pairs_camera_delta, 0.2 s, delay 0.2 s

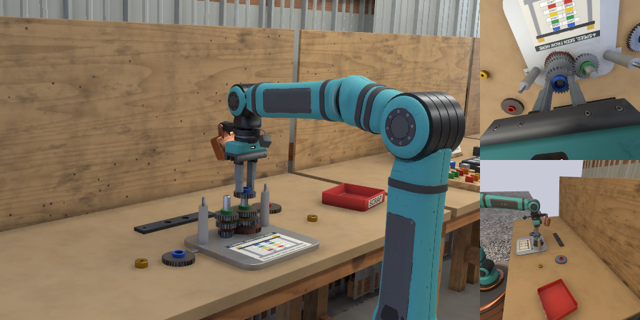R 13 68 1613, -3 98 20, -70 12 -70, 30. Camera 525, 3 -98 -20

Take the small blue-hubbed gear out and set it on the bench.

position x=+49 y=-54 z=+39 rotation rx=+0.1 ry=+0.0 rz=+0.0 grip=-30
